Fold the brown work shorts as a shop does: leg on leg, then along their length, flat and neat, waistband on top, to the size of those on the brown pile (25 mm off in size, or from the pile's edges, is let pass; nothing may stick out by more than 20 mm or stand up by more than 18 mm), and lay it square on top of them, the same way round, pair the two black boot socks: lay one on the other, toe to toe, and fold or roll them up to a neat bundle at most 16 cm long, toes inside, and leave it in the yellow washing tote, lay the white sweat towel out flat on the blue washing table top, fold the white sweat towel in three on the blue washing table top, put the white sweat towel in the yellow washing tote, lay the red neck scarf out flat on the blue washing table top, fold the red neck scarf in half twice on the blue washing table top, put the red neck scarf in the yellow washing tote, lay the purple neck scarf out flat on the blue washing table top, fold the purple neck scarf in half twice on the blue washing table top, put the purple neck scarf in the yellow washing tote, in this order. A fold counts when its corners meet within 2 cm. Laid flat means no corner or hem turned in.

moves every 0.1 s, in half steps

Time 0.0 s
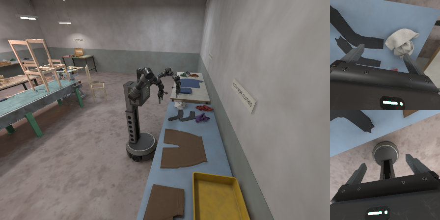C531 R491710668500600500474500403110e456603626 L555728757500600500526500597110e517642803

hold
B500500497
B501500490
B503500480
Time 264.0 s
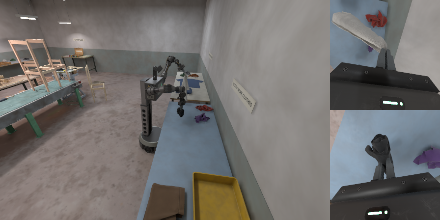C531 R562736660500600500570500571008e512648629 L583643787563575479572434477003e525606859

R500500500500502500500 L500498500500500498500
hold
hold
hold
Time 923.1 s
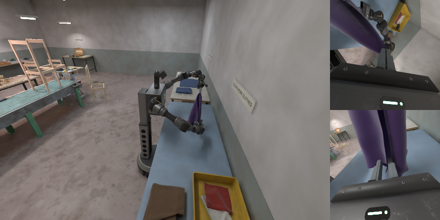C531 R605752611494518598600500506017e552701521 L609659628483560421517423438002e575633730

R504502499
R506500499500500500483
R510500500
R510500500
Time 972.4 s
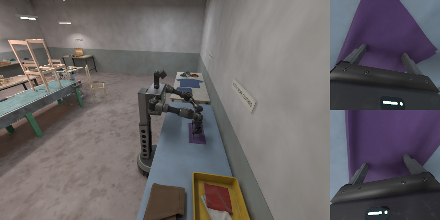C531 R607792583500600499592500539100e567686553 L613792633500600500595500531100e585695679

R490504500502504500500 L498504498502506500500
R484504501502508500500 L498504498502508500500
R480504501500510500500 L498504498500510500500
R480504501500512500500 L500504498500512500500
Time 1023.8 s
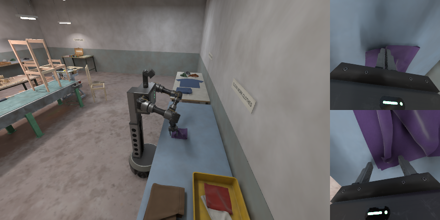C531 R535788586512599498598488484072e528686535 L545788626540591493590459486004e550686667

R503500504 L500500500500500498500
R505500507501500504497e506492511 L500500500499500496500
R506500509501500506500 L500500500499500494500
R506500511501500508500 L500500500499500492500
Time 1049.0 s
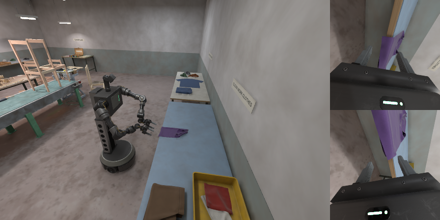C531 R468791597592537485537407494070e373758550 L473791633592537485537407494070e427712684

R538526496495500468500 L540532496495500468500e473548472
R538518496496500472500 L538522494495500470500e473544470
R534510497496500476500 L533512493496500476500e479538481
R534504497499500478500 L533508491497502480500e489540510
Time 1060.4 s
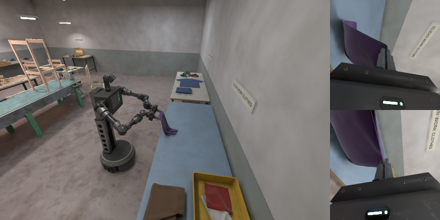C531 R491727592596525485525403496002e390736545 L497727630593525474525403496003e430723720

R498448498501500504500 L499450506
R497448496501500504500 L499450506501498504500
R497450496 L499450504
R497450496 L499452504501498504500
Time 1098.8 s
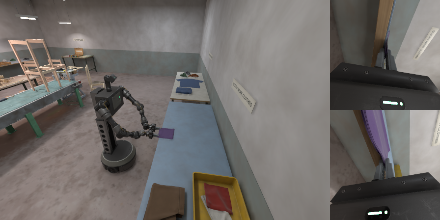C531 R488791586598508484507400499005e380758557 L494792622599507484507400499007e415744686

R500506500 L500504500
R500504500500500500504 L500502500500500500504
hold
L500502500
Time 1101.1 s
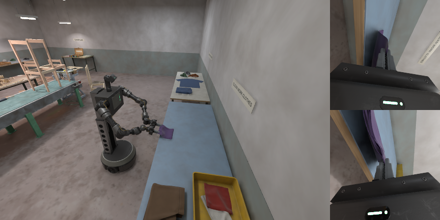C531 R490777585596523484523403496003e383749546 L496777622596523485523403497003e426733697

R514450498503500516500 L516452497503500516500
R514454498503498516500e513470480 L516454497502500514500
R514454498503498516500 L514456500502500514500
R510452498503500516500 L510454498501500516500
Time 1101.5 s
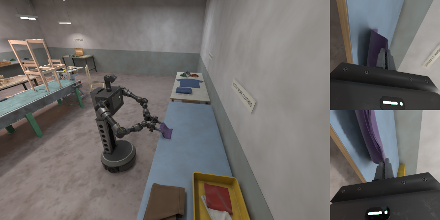C531 R493767585593534485534406495003e385743542 L499767621593534485533406495003e428731702

R506450501503500516500 L506450499501500516500
R502450502502500514500 L502450502502500514500
R500450500502500514500 L500450502502500512500
R496450501502500512500 L496452501502500512500
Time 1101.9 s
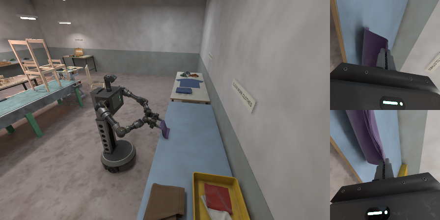C531 R494756585589544485543410493003e386743543 L500757621589544486543410494003e427732703

R494450501502500512500 L494450499502500512500
R492450501502500512500 L492450501502500512500
R490452502502500512500 L490450502502500512500
R483454505502500512500 L482454503502500512500
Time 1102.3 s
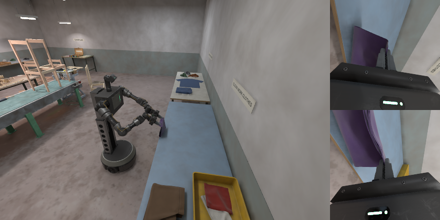C531 R492746585585551486550414492003e388747551 L498746621585551486551414492003e426734701

R475458506502500512500 L472460504502500512500
R462470506502502510500 L462470506502500510500
R455480507501502508500 L457480509501498506500
R455488507501502506500 L455488507501498504500
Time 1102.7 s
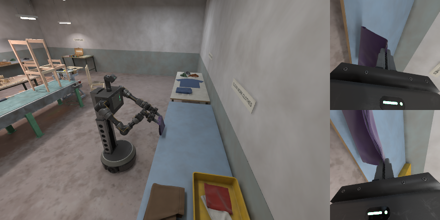C531 R485740586581557487556418491003e388755568 L491740623581557486556418491003e423738697

R459492507 L459492507501500504500
R464496506498500502500 L466496503
R472498504498500502500 L472498502500500502500
R483498505500500502500 L482500503
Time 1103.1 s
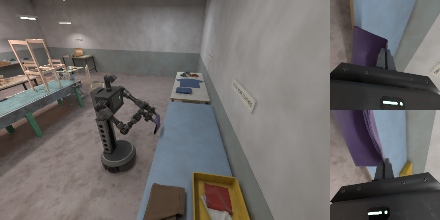C531 R478739587580558487558419491003e386760577 L484739624580558487558419491003e420742697

R488500504500500502500 L488500502500500502500
hold
hold
hold
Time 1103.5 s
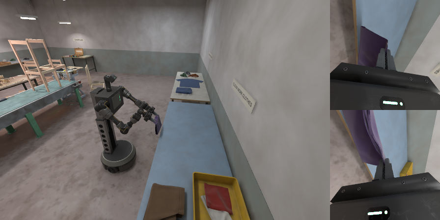C531 R476739587580559487558419491003e385760580 L482739624580559487558419491003e420743697

hold
R500494500 L500494502
R500484500e503484504 L500484502e500484498
R500470502e500468502 L500470500e500468498
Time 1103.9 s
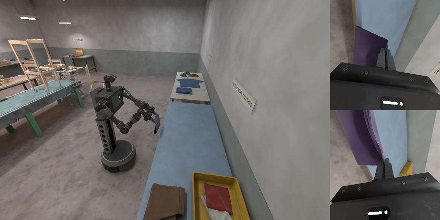C531 R476737587580559487558419491003e385759580 L482737624580559487558419491003e420742697

R498458500e500456500 L498458500e500456498
R498450500e501454508 L498450500e499454496
R498442500e506452511 L498442500e501452494
R500448500e503454508 L500450500e501454496
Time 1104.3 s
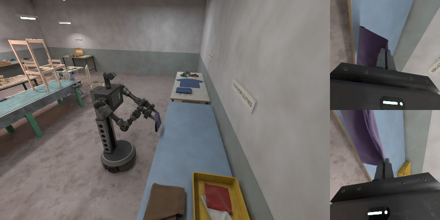C531 R476727587580559487558419491003e386750582 L482727624580559487558419491003e420732696

R500456500e500456500 L500456500e502454500
R500456500e500454500 L500454500e502454500
R500454500e500454502 L500452500e500454498
R500454500e500456500 L498454500e500454498
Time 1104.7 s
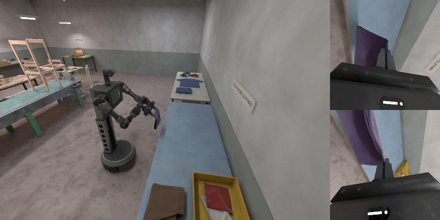C531 R476718587580559487558419491003e386740582 L482717624580559487558419491003e420723696

R498456500e500456498 L498456500e500454500
R498456500e500456500 L500456500e500454500
R500454500e500454500 L500454500e502452500
R500454500e500454502 L500454500e502454500
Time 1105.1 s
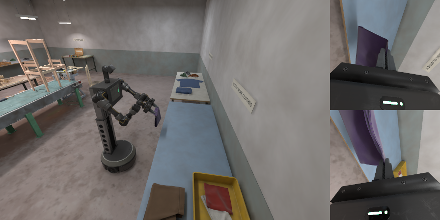C531 R476708587580559487558419491003e386731582 L482708624580559487558419491003e420713696

R500454500e500456500 L500456500e500454500
R500456500e500456498 L500456500e500456500
R500462500e497458492 L498462500e501456504
R500472500e494464487 L498472500e501462506
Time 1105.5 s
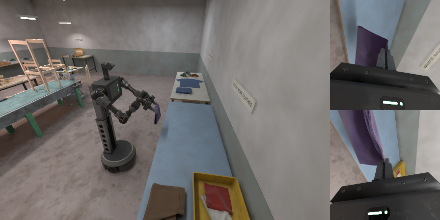C531 R476699587580559487558419491003e386721581 L482699624580559487558419491003e420704696

R498486500e494480491 L500486500e501478504
hold
hold
hold
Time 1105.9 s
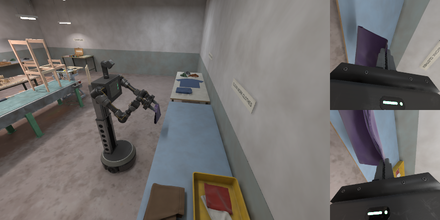C531 R476698587580559487558419491003e385719580 L482698624580559487558419491003e420701697

hold
L498498500
hold
hold
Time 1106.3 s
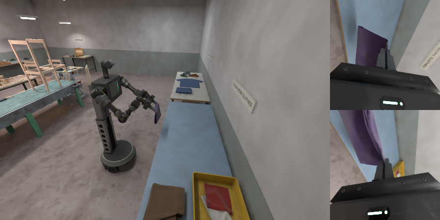C531 R476697587580559487558419491003e385719580 L482697624580559487558419491003e420701696

hold
hold
hold
hold
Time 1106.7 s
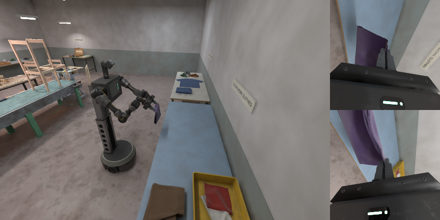C531 R476698587580559487558419491003e385719580 L482697624580559487558419491003e420701696

R500500500
hold
hold
hold
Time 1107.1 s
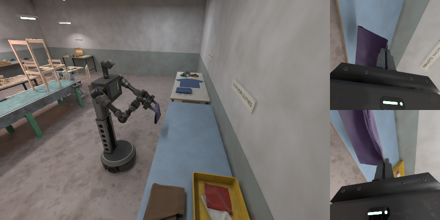C531 R476698587580559487558419491003e385719580 L482697624580559487558419491003e420701696

hold
hold
hold
B501500497
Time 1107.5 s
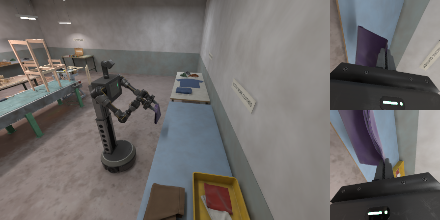C531 R476698587580559487558419491003e385719580 L482697624580559487558419491003e420701696

B504500490
B508500480
L501502496 B511500471
R501502494 B515499463
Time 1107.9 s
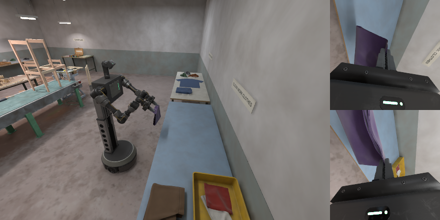C531 R475697576578559481558419487003e384719576 L483697612579559481558419487003e425701690

B518499454
B521499448
L500498498 B524499440
R500500498 B527498433
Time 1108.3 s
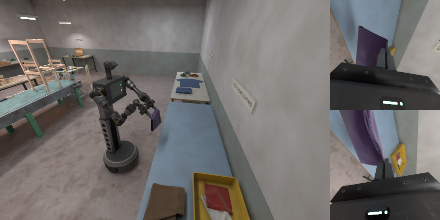C531 R469697548574559469555419477003e379719564 L483697582574559468555419478003e437701671

L499502496 B528498429
L497502494502500500500 B530498426
R498498498 B531498423
R498498498500502500500 B532497419
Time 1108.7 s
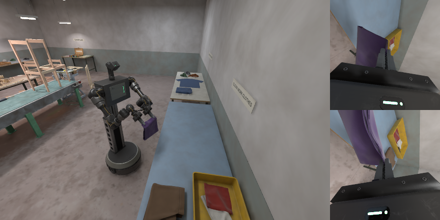C531 R453698512565559453548419465003e370719549 L475698542565559453548419466003e450701639

B533497418
B533497418
B532497422
B531497423
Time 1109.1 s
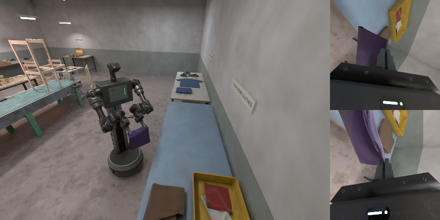C531 R427698478551559438538420454003e355719534 L455698502552559438538419455003e455701602

B530498427
B528498430
L500498502 B526498434
B524498440
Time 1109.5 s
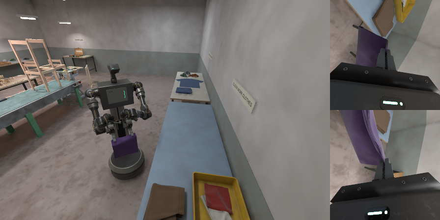C531 R399698456537559428527419447003e340719525 L432698473538559429528419448003e453701571

B522498447
R501498504 B518499456
R503498506 B515499463
L503498506 B511499471
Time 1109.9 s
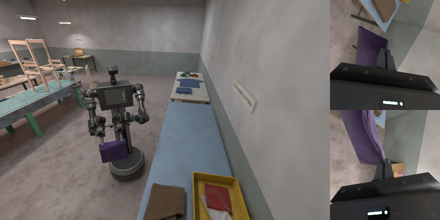C531 R381698445528559424521419444003e330719521 L415698458528559425521419445003e448701550

B508499478
R502498502 L503498504 B504499488
B503499496
B506499499
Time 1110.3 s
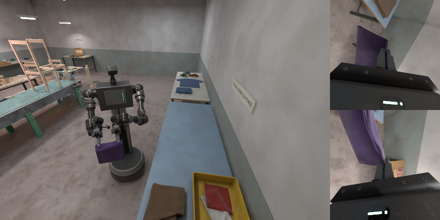C531 R377698443525559423519419444003e326719520 L411697455526559424519419444003e446701545

R502498502 B513499499
B521499500
R501504494502498500500 B530499503
R501506492 B536500506
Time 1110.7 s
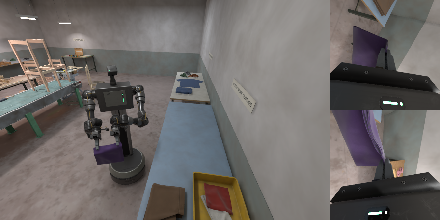C531 R378697433525559424519420444003e329719512 L412697445525559423519419444003e448701536

R504502497500500500500 B543500506
B548500505
R500500498 L502500500 B553500504
B558501504
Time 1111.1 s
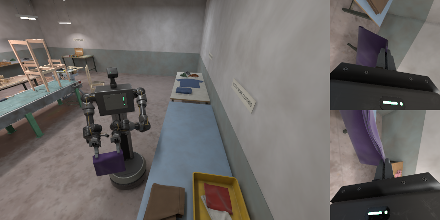C531 R385697413525559423519419444003e335719493 L420697425525559423519419444003e454701516

B563501504
B566501503
B569501502
R502500500 B569501501
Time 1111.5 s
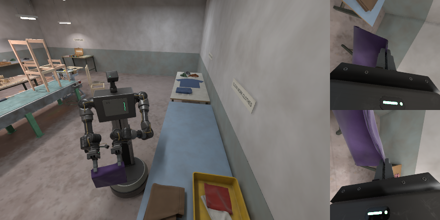C531 R395698385525559424519419444003e344719466 L430697397526559424519419444003e463701490

B570501500
B570501499
B570501499
B567500498
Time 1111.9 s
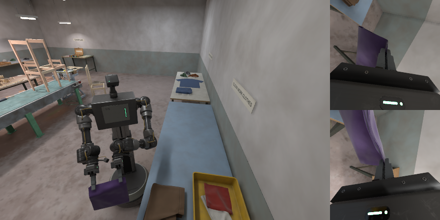C531 R405698357526559424519419444003e354719437 L440698369526559424519419444003e473701461

B565500498
B563500499
B559501500
B554500499
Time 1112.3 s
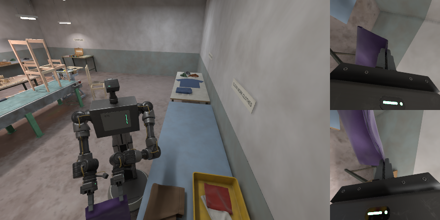C531 R413698332526559424519419444003e363719412 L448698344526559424519419444003e482701436

B548500498
B542500498
B536500500
B530500499
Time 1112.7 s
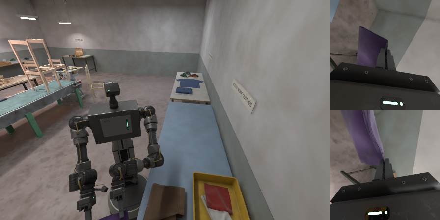C531 R418698315525559423519419444003e368719394 L453698327525559424519419444003e487701417

B522500500
B514500500
B507500500
B503500502
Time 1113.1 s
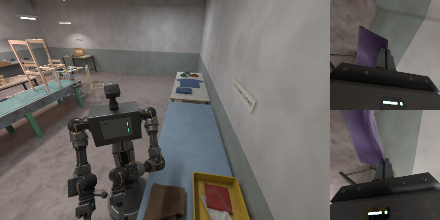C531 R420698310525559424519420444003e370719387 L455698321525559424519420444003e489701411

B504500510
B508500520
R506502497 L506504497 B513501530
L509506494 B516501539
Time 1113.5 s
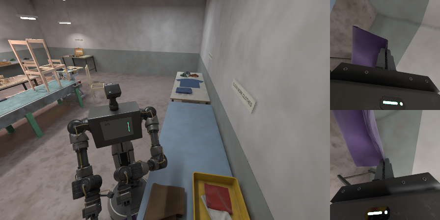C531 R433697308531559425522419445003e377719382 L467697322531559426523419445003e494701413

R508502497 B520501547
B523501554
R501498504 L501498504 B526502562
R502500502 B528502567
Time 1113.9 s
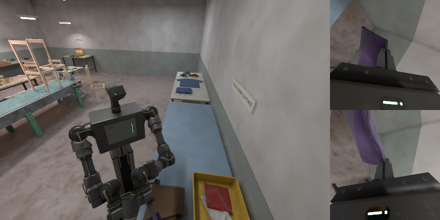C531 R467697306543559432532419450003e397719370 L498697326543559432532419450003e509701419

B531502571
B533503576
L502500502500498500500 B534503580
B534503579
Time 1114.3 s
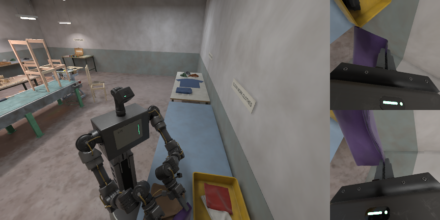C531 R513698312557559444542420458003e429719359 L539698339558559444543419459003e527701432

B534503580
B534503580
B534503578
R502500502 B532503573
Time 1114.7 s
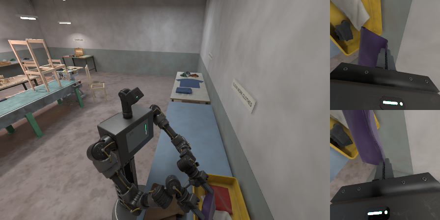C531 R557698330569559459551419470003e465719355 L576698362570559460551419471003e542701449

B530503571
B527502563
L496496501 B525502558
B522502552
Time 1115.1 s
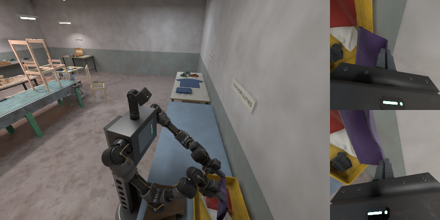C531 R589698351576559473556419480003e494719358 L601698386576559474556419481003e551701466

B519502545
R498500498 B515501535
L496498499 B511501527
R495498497 B507501519
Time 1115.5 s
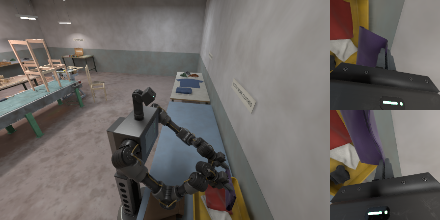C531 R603698364578559480558420486003e510719362 L612698400578559481558419486003e555701476

B504501510
R495498497 L495498497
hold
hold
